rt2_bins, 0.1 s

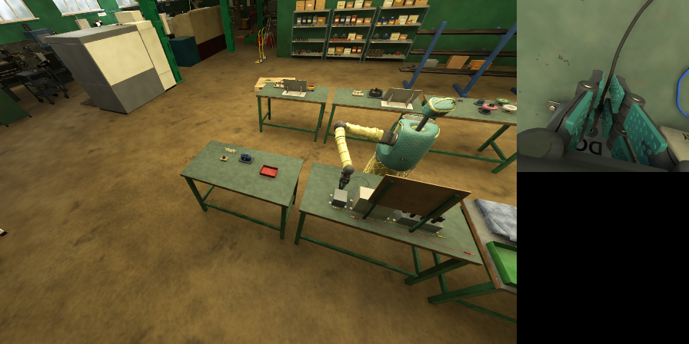R 729 -469 927, 3 0 -100, -11 99 0, 10. Base. Camera 1986 -593 2300, -58 -37 -73, -47 88 -6

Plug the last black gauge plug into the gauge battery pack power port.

0 130 128 128 128 128 128 255 128 128 128
